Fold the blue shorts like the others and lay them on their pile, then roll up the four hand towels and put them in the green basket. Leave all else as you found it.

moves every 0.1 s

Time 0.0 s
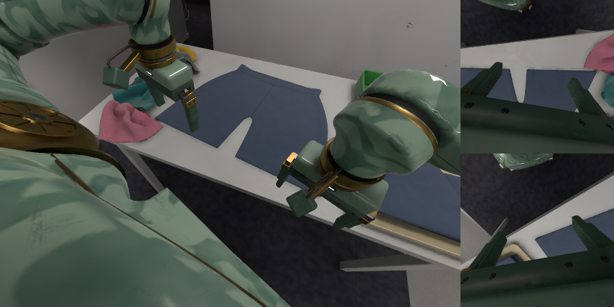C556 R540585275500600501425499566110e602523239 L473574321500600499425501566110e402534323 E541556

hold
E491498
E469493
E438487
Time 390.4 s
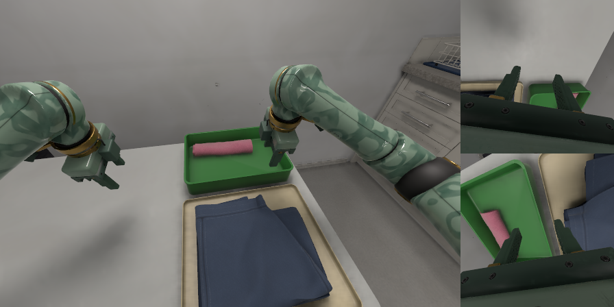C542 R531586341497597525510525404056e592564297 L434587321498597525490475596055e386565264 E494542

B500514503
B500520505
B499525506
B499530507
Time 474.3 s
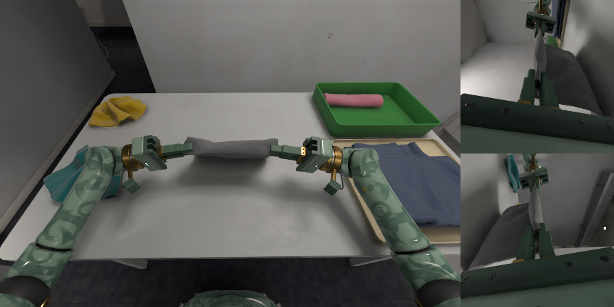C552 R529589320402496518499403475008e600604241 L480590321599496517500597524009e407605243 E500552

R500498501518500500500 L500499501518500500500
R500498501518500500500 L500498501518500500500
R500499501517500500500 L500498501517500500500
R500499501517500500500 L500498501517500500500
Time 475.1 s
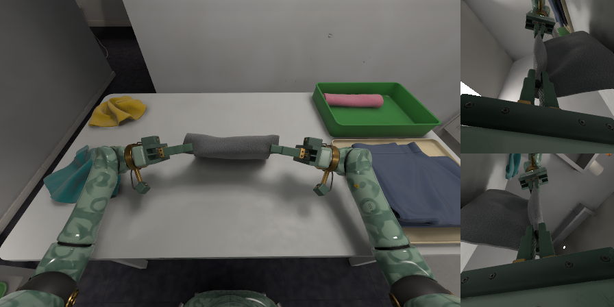C552 R529589321402488514499428430007e591608242 L480590322599487512501572570009e417608244 E500552

R500499500517500500500 L500499501517500500500
R500499500517500500500 L500499501517500500500
R500499500518500500500 L500499500518500500500
R500500500518500500500 L500500499518500500500
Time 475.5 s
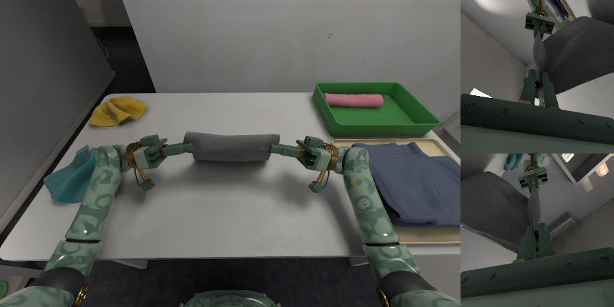C552 R529589322402485510499449414007e587609244 L480589322598485508501552586008e420609246 E500552

R500499500518500500500 L500500499517500500500
R500499500517500500500 L500500500517500500500
R500500500517499500500 L500499500518500500500
R500500500518499500500 L500499500518500500500
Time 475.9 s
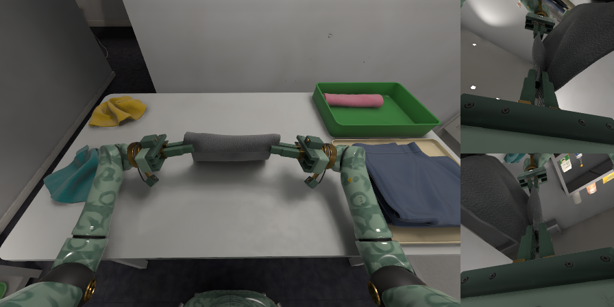C552 R529589322402483506499472404007e584609246 L480590322598483504501528596008e423609248 E500552

R500500500518500500500 L500500500517500500500
R500500499518500499500 L500500499517501500500
R500500499518500499500 L500500499518501500500
R500500499518500500500 L500501499518500500500e509500506
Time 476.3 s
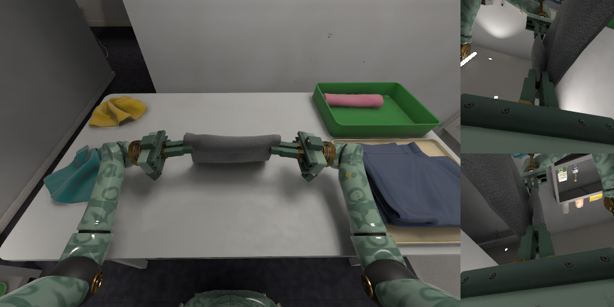C552 R529589322401483501499499400007e581609249 L480590322598482499501502600008e426609251 E500552

R500501499517500500500 L500501499518500500500
R500501499517500500500e491500505 L500501499517500501500
R500501500518500500500 L500500500517500500500
R500501500518500500500 L499501500518500500500
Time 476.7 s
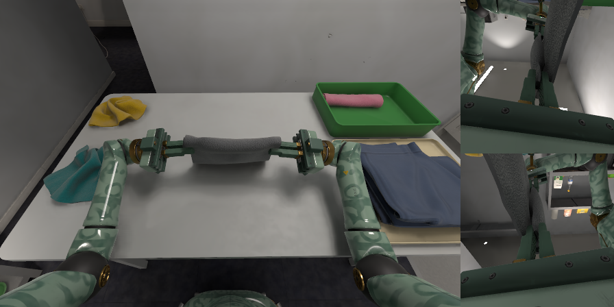C552 R529590322401483497499524403007e578609251 L480590322598482495501476597008e429608253 E500552

R500501499518500500500 L500502499518500500500
R500501499517500500500 L500502499517500500500
R500501499513500500500 L500501499514500500500
R500500499509500500500 L500500499510500500500
